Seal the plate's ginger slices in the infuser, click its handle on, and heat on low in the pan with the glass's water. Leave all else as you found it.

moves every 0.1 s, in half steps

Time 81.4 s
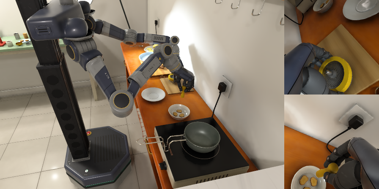C536 R553630443500600500600500493005t515534624i524554625m506554625r490543556l478542551e480609389 L556661527500600500488500599074t514495625i521405627m504406625r488409621l472407608e481602565

Lt500502500i500498500m500498500r500498500l500498499
Lt500503500i500498500m500497500r500496500l500497499
Li500499500
hold
L496484498
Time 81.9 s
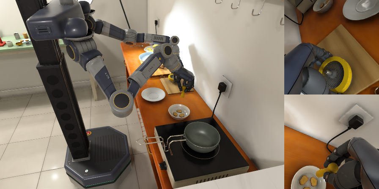C536 R553630443500600500600500493005t515534624i524555625m506554625r490543556l478542551e480609389 L556661528500600500488500599081t514498625i521401626m504403625r488405622l472405607e481602565

L494462494t501500500i500494498m500502500r500502500l500501501
L494466496500476502500t501491500i500494498m500510500r500510500l500509502
L496486498500442502500t501489500m500512500r500512500l500510502
L498498500500420500500t501490500m500512500r500512500l500509501
L498498498500412500500t501500500i500499500m499500500r500496500l500499500e443558524
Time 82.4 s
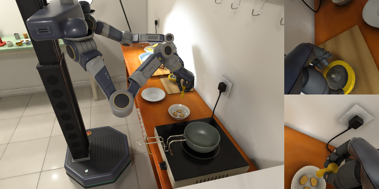C536 R553630443500600500600500493005t515534624i524555625m506554625r490543556l478542551e480609389 L555656527499600501460499592069t515490625i521399626m504413625r488415622l472414609e472609574

L498498496498408500500t501491499i500506501m500502500r500495500l500495500e449572487
L500496500498406498500t500498500i500504500m500505500r500503500l500503500e458566469
L500498502500404500500i500509499m500505500r500505500
L500500502500402500500i500507499m500504500r500505500l500505500
L500500500502402500500i500509499r500503500l500501500
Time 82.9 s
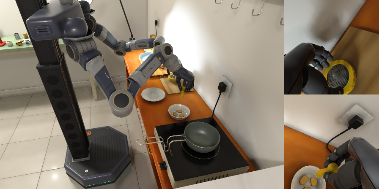C536 R553630443500600500600500493005t515534624i524555625m506554625r490543556l478542551e480608389 L556655527500600499401500517057t515486625i521409626m504419625r488418622l472418609e463623568

L500500502502400502500i500511500
L498500502500398502500t500492499i500503500m500503499
L498500502502396502500t500501500i500501500m500501500e550474437
L498500502502394502500t500498500i500502500m500501500
L498500502502396502500t500504500i500505500m500499500
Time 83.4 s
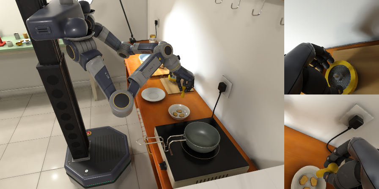C536 R554630443500600500600500492005t515534624i524555625m506554625r490543556l478542551e480609389 L556655527501600499432500427050t515484624i521416625m504421625r488420622l472418609e473620552

L496500500502400502500m500499500
L494504500502428502500t500502500
L492512499500468502500
L494516500
L496516502
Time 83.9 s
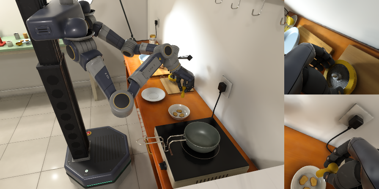C536 R553630443500600500600500493005t515534624i524555625m506554625r490543556l478542551e480608389 L556657527500600500478500402051t515486624i521421625m504421625r488420622l472418609e480612538

L496516502500528502500
L498518500500572502500e464548563
L498518500500598502500t500499500e449556584
L496518498500606502500e443550580
L494518498500608502500m500499501e443540572
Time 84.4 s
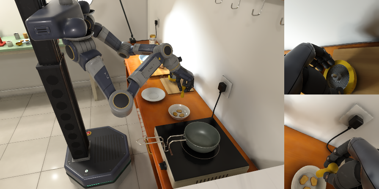C536 R553630443500600500600500493005t515534624i524555625m506554625r490543556l478542551e480609389 L556657527501600500430500428051t515486624i520421625m504421625r488420622l472418609e471621554

L494516496500608502500i501500500e448528564
L494516496500606502500i501500500e460516555
L492516497500604502500e473502548
L492516497500600502500e489490541
L492516497500596500500e504480532
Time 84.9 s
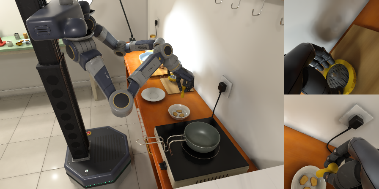C536 R553630443500600500600500493005t515534624i524555625m506554625r490543556l478542551e480609389 L556657527500600500404500528050t515485624i521420625m503420625r488420622l472418609e463623568

L490516499500594502500m501500501
L490516499500594502500
L490516499500596502500m501501501
L490516499500590502500i500502501
L490516501500584502500t502501501
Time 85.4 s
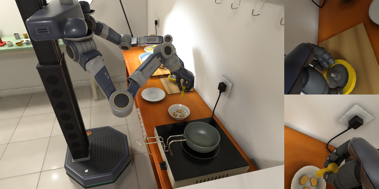C536 R553630443500600500600500492005t515534624i524555625m506554625r490543556l478542551e480609389 L556657527501600500459500591050t514485624i521420625m504420625r488420622l472418609e474611569

L490516501500568502500m501501501
L490516501500536502500i500501500
L490516501500512502500m501500500
L490516503t503500500i501500499
hold
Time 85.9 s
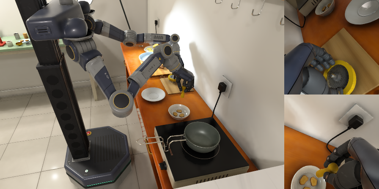C536 R553630443500600500600500493005t515534624i524555625m506554625r490543556l478542551e480609389 L556657526501600499489501599050t514486625i521422626m505421626r488420622l472418609e481604563

L490510503i501499500
L488496505i500499500
L488488505500488502500t504500500
L492488503500452500500t501499500i499500500m499500500
L496494502500424500500t499499500e443554544
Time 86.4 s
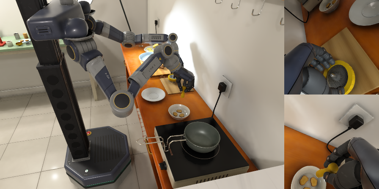C536 R554630443500600500600500493005t515534624i524555625m506554625r490543556l478542551e480609389 L555656527500600501473499596050t517486625i521421625m505421626r488420622l472418609e476609567

L498498500498412500500t498500500
L498498498498408500500e446558504
L500498498500406500500
R498500500 L500498500500404500500
L500500500500404500500
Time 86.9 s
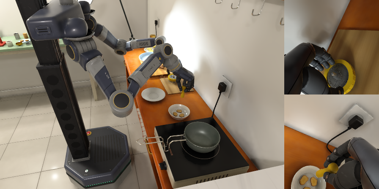C536 R553630443500600500600500492005t515534624i524555625m506554625r490543556l478542551e480609389 L555655527499600500413500549050t515486625i521421625m504421626r488420622l472418609e462623569

L500500500500402500500
L500500502502400502500
L500500502502398502500
L498500502502396500500
L498500504502394502500
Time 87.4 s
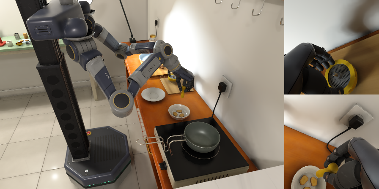C536 R553630443500600500600500493005t515534624i524555625m506554625r490543556l478542551e480609389 L555656527500600499414500448050t515486625i521421625m504421626r488420622l472418609e467624556

L498500504502394502500e561452426
L496498502502394502500
L494500500502416502500
L494510498500458502500
L496516500
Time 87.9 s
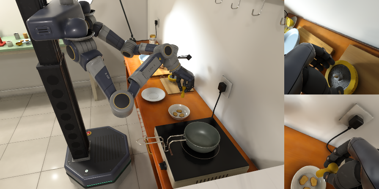C536 R554630443500600500600500493005t515534624i524555625m506554625r490543556l478542551e480609389 L555657528500600499477499403050t515486625i521421625m504421626r488420622l472418609e479613539

L496516502
L496516502500520500500
L498518500500562502500m500499500
L498518500500596502500i501499500e449556576
L496518498500606502500m501499500e441552582
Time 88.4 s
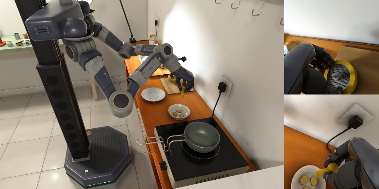C536 R553630443500600500600500493005t515534624i524555625m506554625r490543556l478542551e480609389 L556657528501600500441500419050t515486624i521421625m504421625r488420622l472418609e473620548

L494518498500606502500e443542572
L494516496500608502500e446532562
L492516495500606502500t499500500m500499501e456518555
L490516495500604500500t499501500e469504550
L490516497500602500500
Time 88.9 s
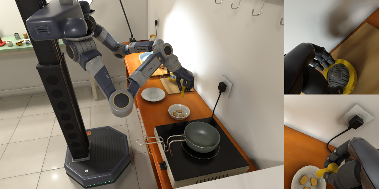C536 R553630443500600500600500493005t515534624i524555625m506554625r490543556l478542551e480609389 L556657527500600500400500506049t515484624i521419625m504419625r488420622l472418609e462625565

L490516497500600502500t500503500m500501501
L490516499500598502500i500501500
L490516499500598502500t500505501m501502501
L490516501500596502500t501505501i500502501
L490516501500592502500t501505501
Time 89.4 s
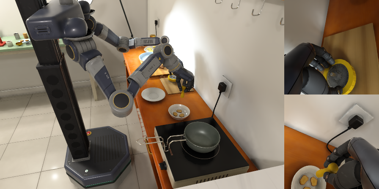C536 R553630443500600500600500492005t515534624i524555625m506554625r490543556l478542551e480609389 L556657527501600500437500578049t514483624i521420625m503419625r488420622l472418609e469616570

L488516503500586502500t501506500m501502500
L488516503500570502500t502506500i500501500
L490516503500538502500
hold
L490514505502504502500m500499500
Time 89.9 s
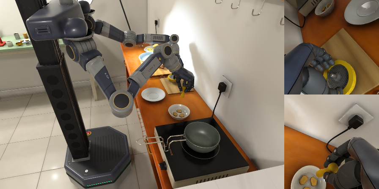C536 R553630443500600500600500493005t515534624i524555625m506554625r490543556l478542551e480609389 L555658526501600499489501599049t514486624i520422626m505422625r488420622l472418609e480605563

Lt503504501i501499500
hold
L492510505m499499500
L492496505t504505501i501499500
L494488506500486502500t504505500
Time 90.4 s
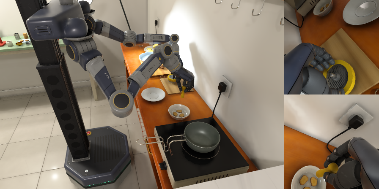C536 R554630443500600500600500493005t515534624i524555625m506554625r490543556l478542551e480609389 L555657527500600500488500599053t517489625i521421626m504421625r488420622l472418609e480605563

L498488502500454500500t501500500i501499500
L496494500500426498500t498497499i500499500e443558542
L496498500500410498500t498496500
L498498500498404500500i499500500
L500498498498404500500
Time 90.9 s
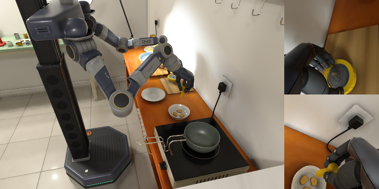C536 R553630443500600500600500493005t515534624i524555625m506554625r490543556l478542551e480609389 L555656527500600500429500570051t516486625i521420626m504420625r488420622l472418609e466618571

L502498498500406500500
L500498500500406500500
L498500500500404500500
L500500502500402500500e521502458
L500500502502402502500
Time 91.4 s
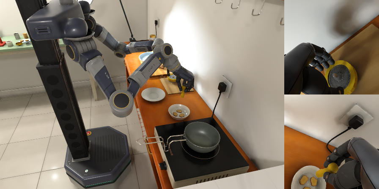C536 R553630443500600500600500493005t515534624i524555625m506554625r490543556l478542551e480609389 L555656527500600499401500486050t516486625i521420626m504420625r488420622l472418609e463625564

L500500502502402502500
L498500502502400502500
L496500502502400502500
L496500502500406502500e554452430
L496506500500440502500
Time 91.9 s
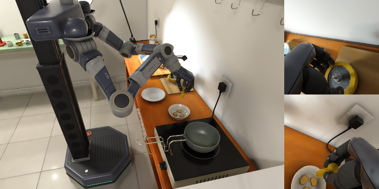C536 R553630443500600500600500493005t515534624i524555625m506554625r490543556l478542551e480609389 L556656528500600499457499410050t516486625i521420626m504420625r488420622l472418609e476617546

L496514500502478502500
L494530502
L494542502500506500500
L496548500500542502500m501500500
L496548500500582506500t500499500i501499500
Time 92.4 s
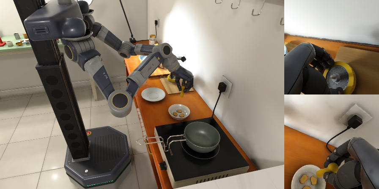C536 R552630443501600500600499493005t515534624i524555625m506554625r490543556l478542551e480609389 L556658528502600499442500419051t514487624i520421625m504421625r488420622l472418609e475618546

L494548500502602506500e439552572
L492548499502606504500t501498500m501499501e437542572
L490546499502606504500t501497500
L488546499504606504500m500498502
L488546501504602502500t500496501i501498501
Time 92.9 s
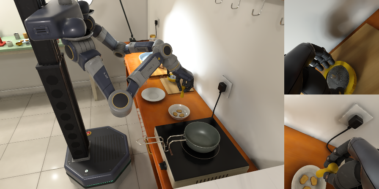C536 R553630443501600500600499493005t515534624i524555625m506554625r490543556l478542551e480609389 L556658527501600499400501495051t516487624i521421625m504421625r488420622l472418609e463625565

L488546501502596502500m500498502
L490546503502594502500
L490548503502594502500t496498501
L490546505502580502500t493498501
L493546509500546500500t489499501i500502500
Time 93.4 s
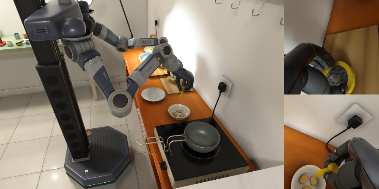C536 R553630442501600500600499492005t515534624i524555625m506554625r490543556l478542551e480609389 L555658526500600500432500573048t526483624i522419626m504422625r488420622l472418609e467617571

Lt488501501
L497546510t486502500i499502499m501496501
Lt485503500
L497546510500516500500t483503500
L495546510500548500500t482503501i499503500m501496502
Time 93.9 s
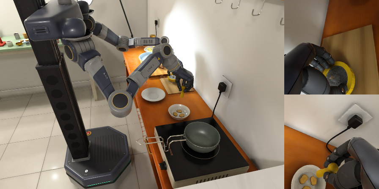C536 R553630443501600500600499492005t515534624i524555625m506554625r490543556l478542551e480609389 L555658526500600500440500580048t525484624i521419625m504422625r488420622l472418609e469616571

L495546512500574500500t480503500
L495546512500580500500t478503500m501495502
L495546510500572500500t477503499i500503500
L495546508498544500500t479502498
Lt480502498m501494502
